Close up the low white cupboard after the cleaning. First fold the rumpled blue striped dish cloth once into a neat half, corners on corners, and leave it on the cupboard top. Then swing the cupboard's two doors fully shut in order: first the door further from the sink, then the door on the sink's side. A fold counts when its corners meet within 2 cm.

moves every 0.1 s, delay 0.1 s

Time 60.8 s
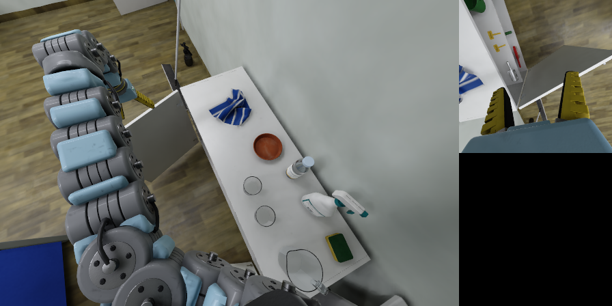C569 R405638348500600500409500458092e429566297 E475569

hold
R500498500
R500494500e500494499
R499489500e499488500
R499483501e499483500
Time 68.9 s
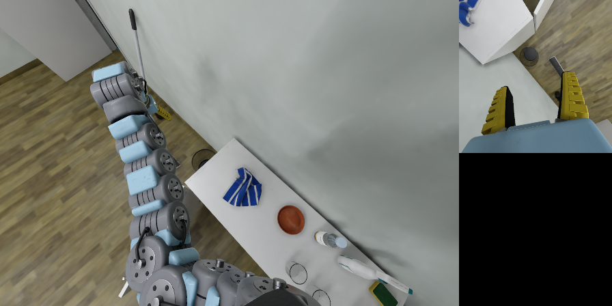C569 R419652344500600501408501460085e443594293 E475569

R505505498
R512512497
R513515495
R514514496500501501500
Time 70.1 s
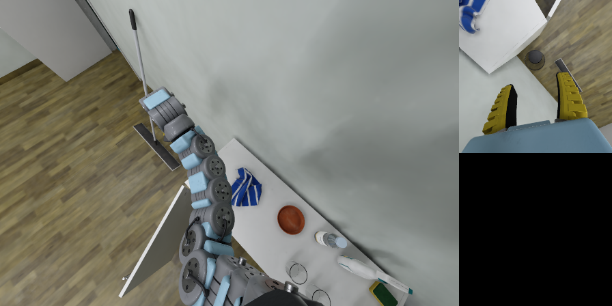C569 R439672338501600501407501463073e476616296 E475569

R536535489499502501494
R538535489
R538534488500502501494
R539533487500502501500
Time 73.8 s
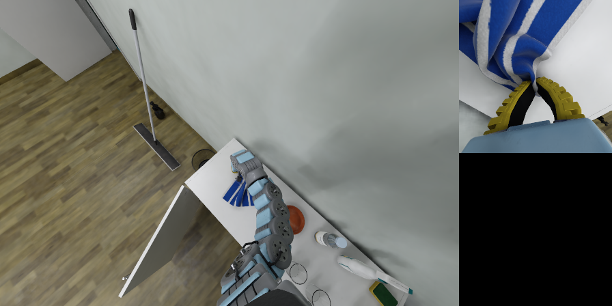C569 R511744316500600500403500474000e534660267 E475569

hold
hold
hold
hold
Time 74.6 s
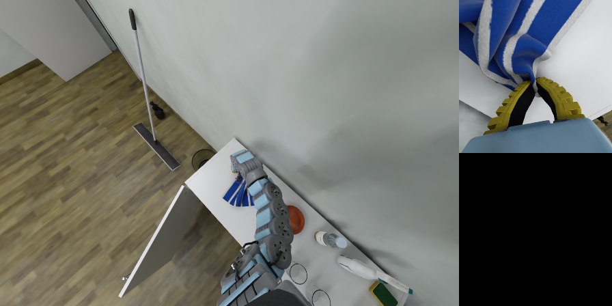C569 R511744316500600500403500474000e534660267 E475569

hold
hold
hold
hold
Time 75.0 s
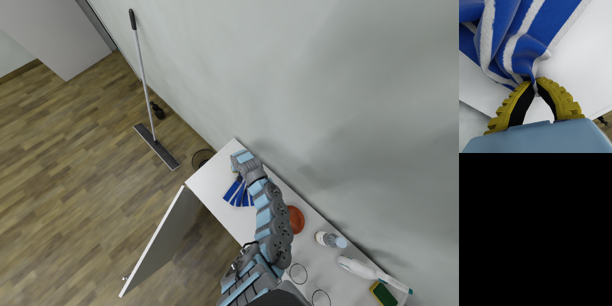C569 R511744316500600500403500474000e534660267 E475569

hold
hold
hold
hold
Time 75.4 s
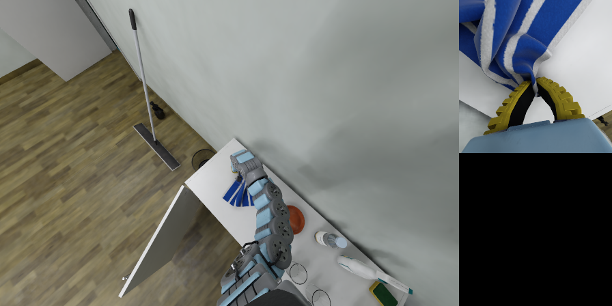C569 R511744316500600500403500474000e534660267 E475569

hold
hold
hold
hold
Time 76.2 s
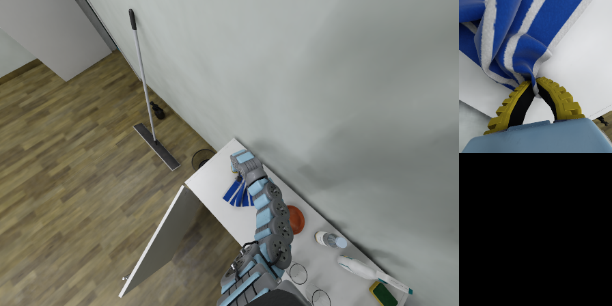C569 R511744316500600500403500474000e534660267 E475569

hold
hold
R497488504500502500500
R495476509500505500500
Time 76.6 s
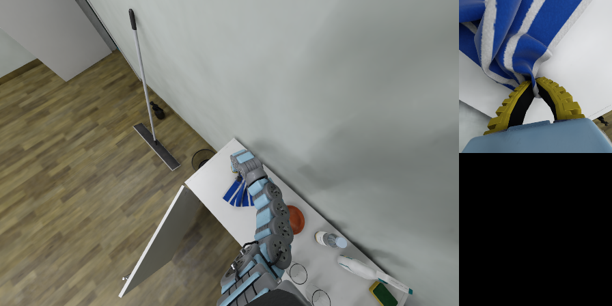C569 R511744316500600500403500475000e534660267 E475569

R493469514500506500500
R491468517500507500500
R488469523500511500500
R488474526499514500500
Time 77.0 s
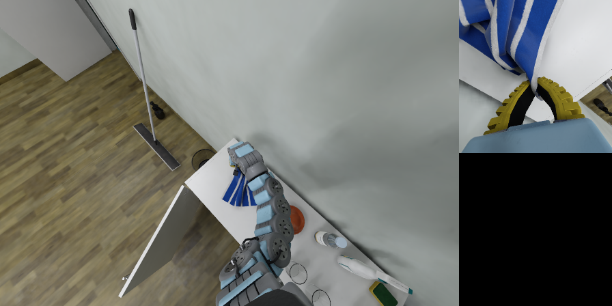C569 R507730322500600501401500485000e533654271 E475569

R486479529499515500500e481486527
R485482532500515500500
R483488534500515500500
R482494534500515500500
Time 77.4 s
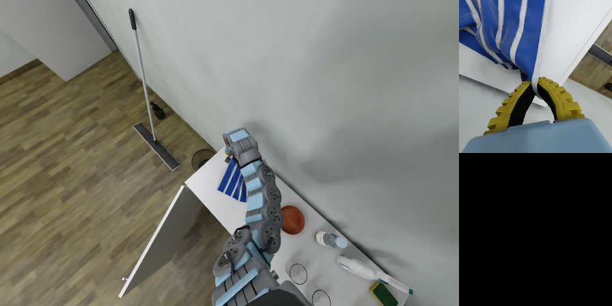C569 R501722335500600500400500508000e526648282 E475569

R484498530501513499500
R488501522501510499500
R493502511500506499500
hold
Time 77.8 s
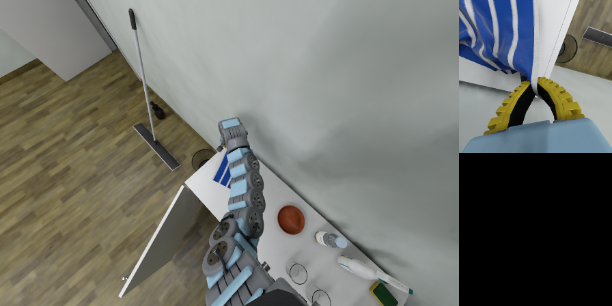C569 R496721346499600499403500525000e512646293 E475569

hold
hold
R500500501501500500500
R500500500
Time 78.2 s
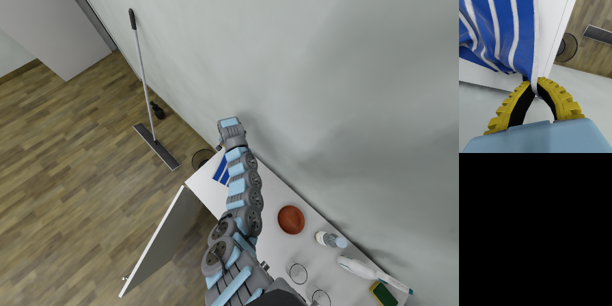C569 R495721347500600500403500526000e510645293 E475569

hold
hold
hold
hold
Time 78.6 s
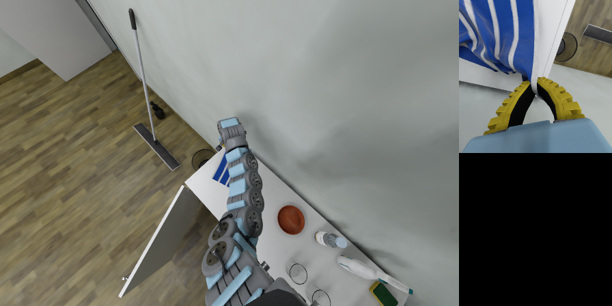C569 R495721347500600500404500526000e510645293 E475569

hold
hold
hold
hold
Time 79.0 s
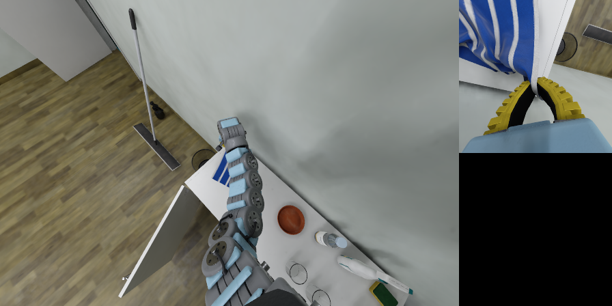C569 R495721347500600500404500526000e510645293 E475569

hold
hold
hold
hold
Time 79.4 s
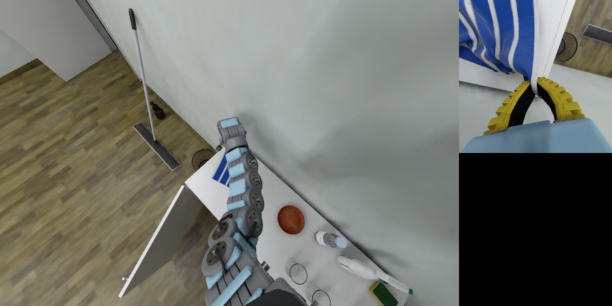C569 R495721347500600500404500526000e510645293 E475569

hold
hold
hold
hold
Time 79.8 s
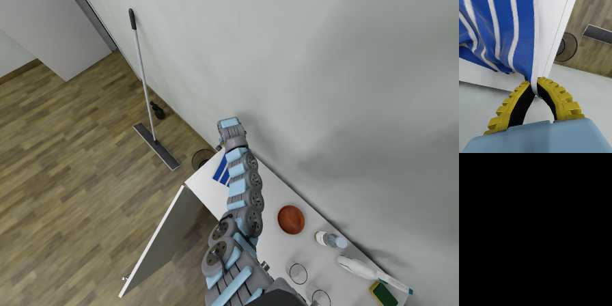C569 R495721347500600500404500526000e510645293 E475569

hold
hold
hold
hold
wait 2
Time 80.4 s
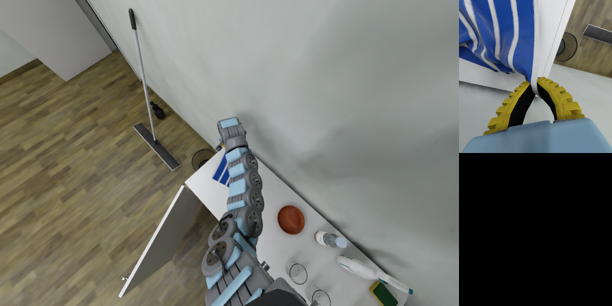C569 R495721347500600500404500526000e510645293 E475569

hold
hold
R501505505504500499500
R503512511509501498500
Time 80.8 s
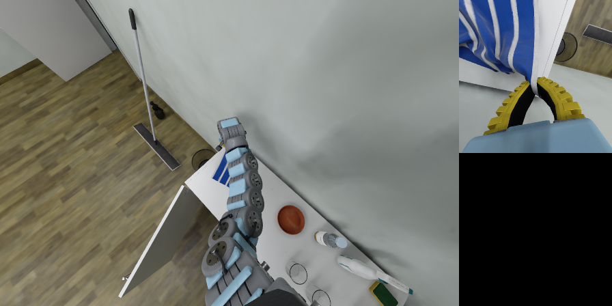C569 R495721348500600501404500526000e510645293 E475569

R504517515513502496500
R505519517515502495500
R502520514515502496500
R502519510515502496500
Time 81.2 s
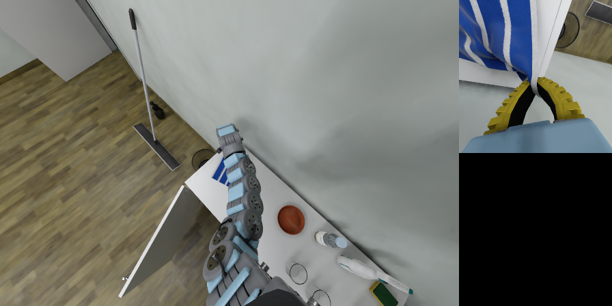C569 R497728353506599516404501528000e509651289 E475569

R500519502514502496500
R497519495511503497500
R494515489507502499500
R494512485
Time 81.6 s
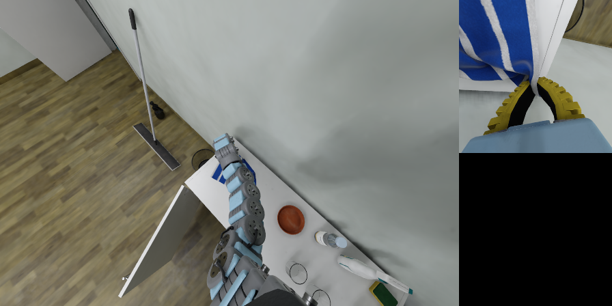C569 R496738354512593534406500533000e508658282 E475569

R495510483
R494508484500500500510
R496506488
R497504493500500500529
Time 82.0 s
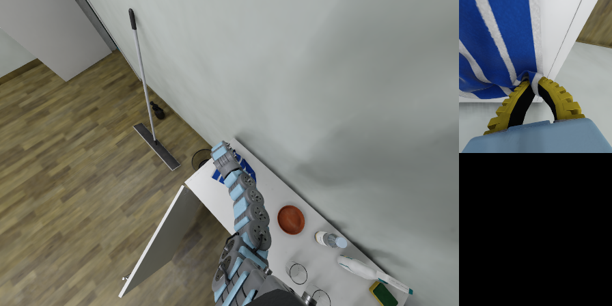C569 R494742346512593535406500533006e510662276 E475569

R499501498
hold
hold
R500500500500500500510
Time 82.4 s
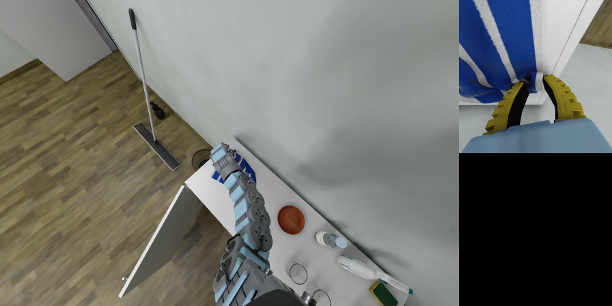C569 R493743345512593535406500533030e511663275 E475569

hold
hold
hold
R500487495498501501500
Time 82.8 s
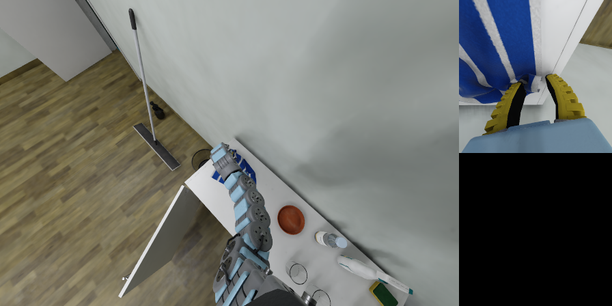C569 R493743345512593535406500533041e511663275 E475569

R501474487495502502500e518483501
R506469477492502503500
R512472468490502504497
R520484460491502503500
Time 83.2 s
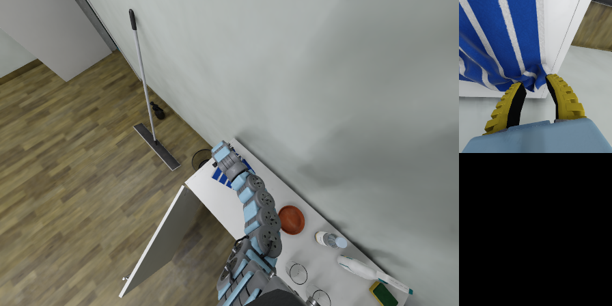C569 R495732338510595528406499535041e518658274 E475569

R525496456492502503497
R527501454492502503500
R529502453493502502497
R528502454493502503500e533493470
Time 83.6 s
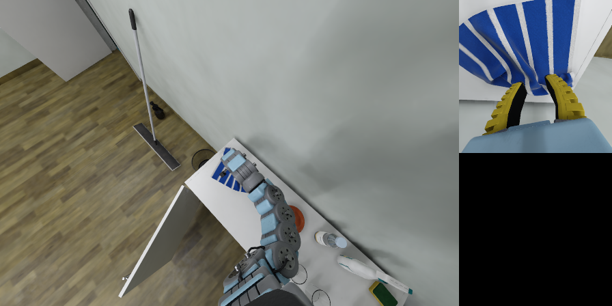C569 R506729319507598518408500538038e534654264 E475569

R528502453493501503500e531492470
R528502454493501503500e529491468
R526501454493501503497e526491467
R528501454493502502500e524489465
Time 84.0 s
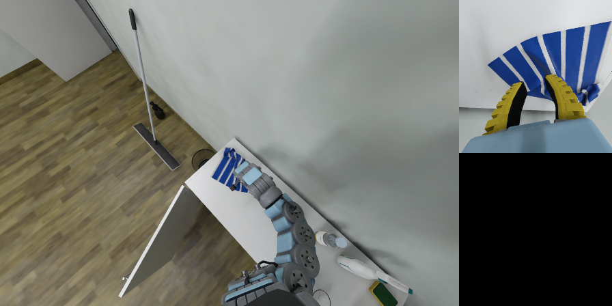C569 R516729301504599511408499539037e548651250 E475569

R527501453493502503500e521491464
R524501459494501503500e515497463
R520502466495501502500e506507465
R511501479e501507478
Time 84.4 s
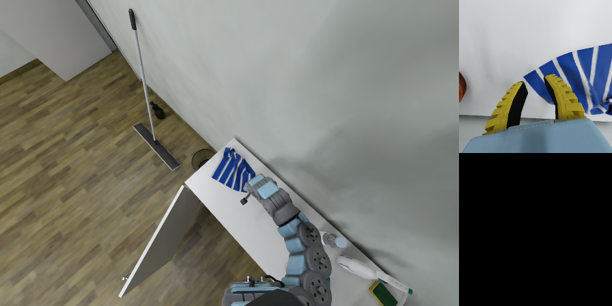C569 R529729281501600503409500542036e557647234 E475569

hold
hold
hold
hold
hold
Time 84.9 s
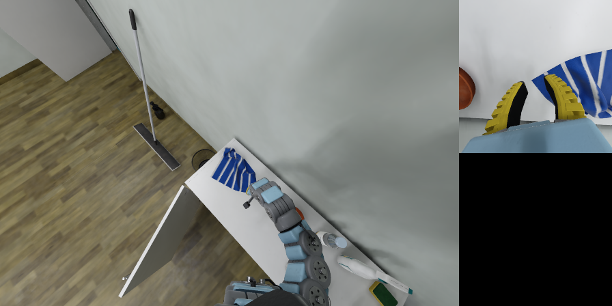C569 R531729278500600501409500542036e557649228 E475569

R501503503500496500500e497508502
R503506508500492500500e495513503
R503508512500488500500e494514507
R504510514500486500500e495512510
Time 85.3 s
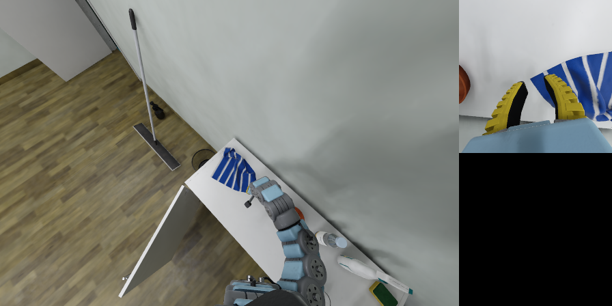C569 R532731280500600500406500535036e556652229 E475569

R503511513500485500500e498508512
R504511511500486499500
R502513509500490499500
R501515507501495500500
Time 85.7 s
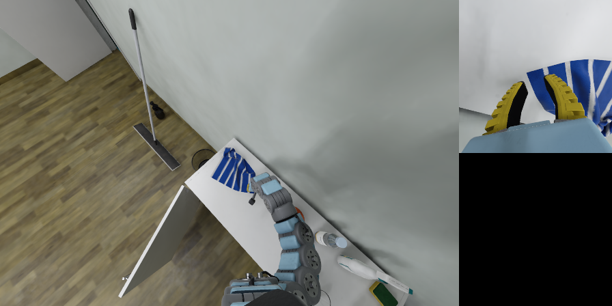C569 R533736285500600499401500514036e555655234 E475569

R501516504501498500500
R501515502
R500509501
hold
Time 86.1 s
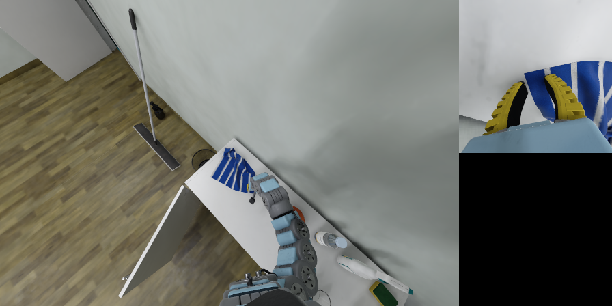C569 R534743287500600500401500511036e553659236 E475569

R500500500
hold
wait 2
R500501500
R500503500
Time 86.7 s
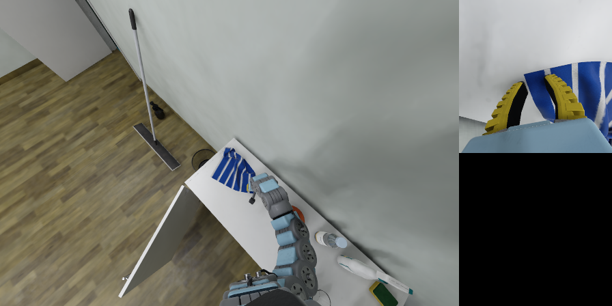C569 R534743287500600500401500511036e553660236 E475569

R500505500
R500505500
R500505501
R500500500
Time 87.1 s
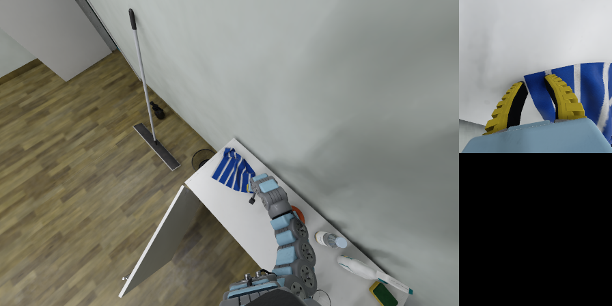C569 R534745287500600500401500511036e553661236 E475569

hold
hold
hold
hold
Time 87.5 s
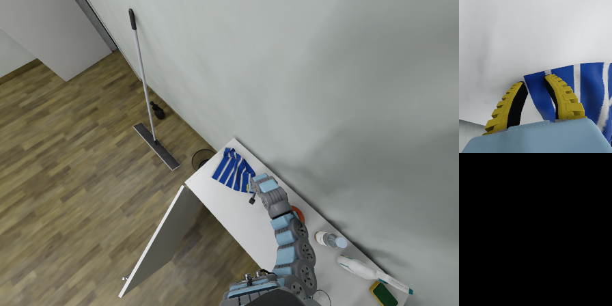C569 R534745287500600500401500511035e553661236 E475569

hold
hold
R500501500
R500502500500500500491
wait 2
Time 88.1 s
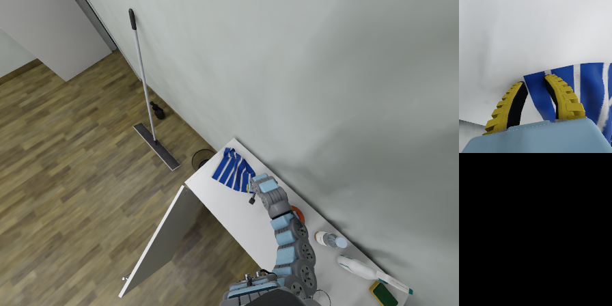C569 R534745287500600500401500511035e553661236 E475569

hold
hold
R501502500
hold
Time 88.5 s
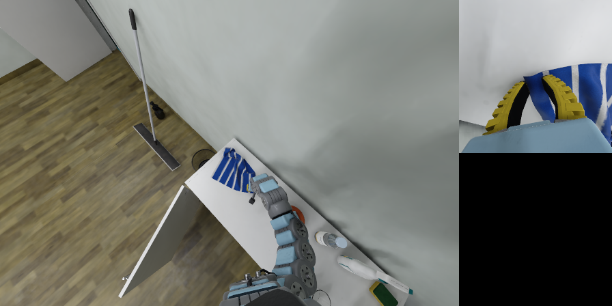C569 R534745287499600500401499511028e553661236 E475569

hold
R500502500500500499490
hold
R501503499
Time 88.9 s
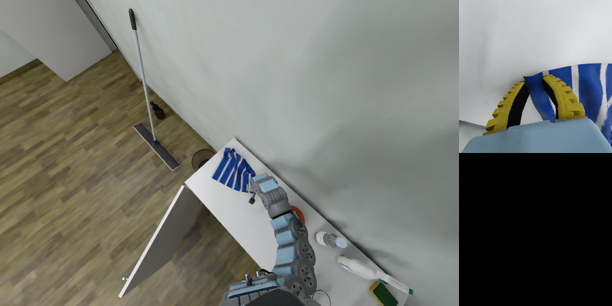C569 R534745287500600500401500511028e553661236 E475569

hold
R501502499500500500492
hold
hold
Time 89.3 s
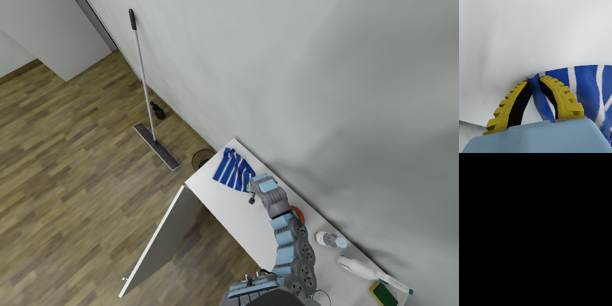C569 R533746287499600500401499511014e553661236 E475569

R501502500
hold
hold
R501503499
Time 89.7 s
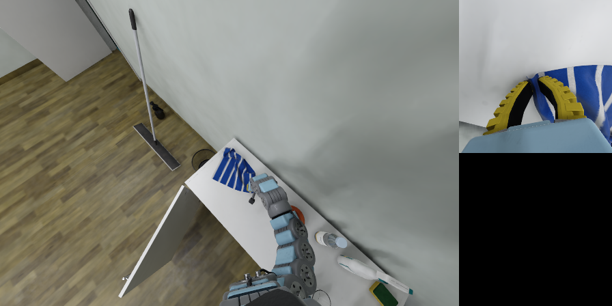C569 R533746287499600500401499511014e553661236 E475569

hold
hold
R501499499
R501498499500500499492
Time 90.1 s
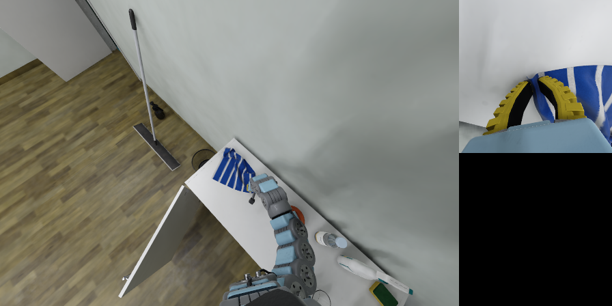C569 R533746287499600500401499510014e553661236 E475569

R501499500500500500493
R500500501500500500495
hold
hold
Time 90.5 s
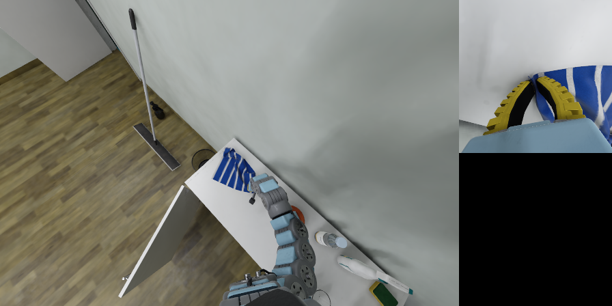C569 R534745287500600500401500511006e553661236 E475569

hold
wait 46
R496494488500502500500
R492489475500504499500
R487491463500507499500
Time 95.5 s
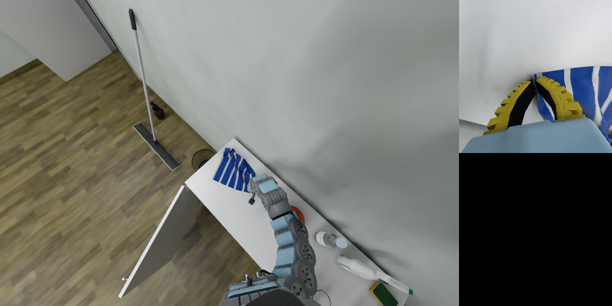C569 R533744285500600500401500512003e553660234 E475569

R483494459499510500500
R480497457499512501500
R479499458499513501500
R476501458499513501500
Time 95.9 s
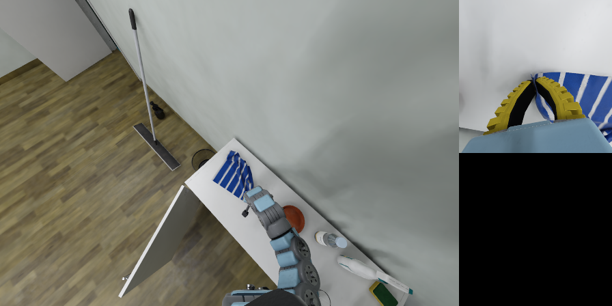C569 R526740269501600501403501525003e551659219 E475569

R475503461499514501500e484506466
R472506462499514501500e483508469
R471508465500514501500
R473507469499513500500
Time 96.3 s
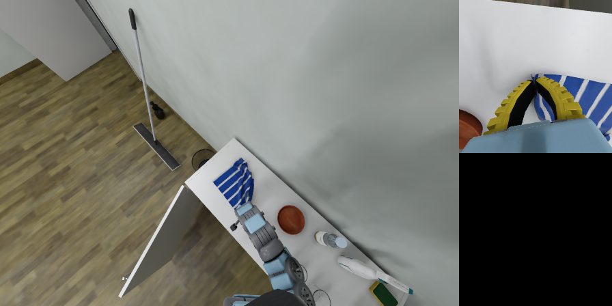C569 R515741252501600501410501544003e543662204 E475569

R479505476499510500500
R488503486500506501500
R496501495500502501500
hold
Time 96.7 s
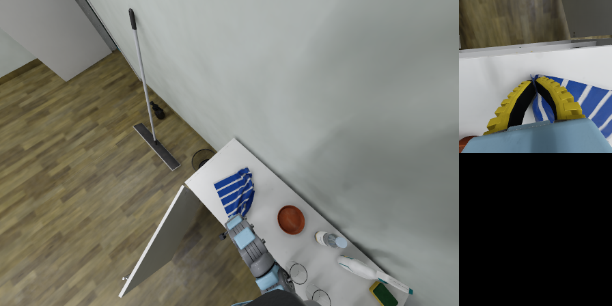C569 R506744241501600500418501557003e538665195 E475569

R500500501
hold
R500501498500502500500
R501502491500506500500
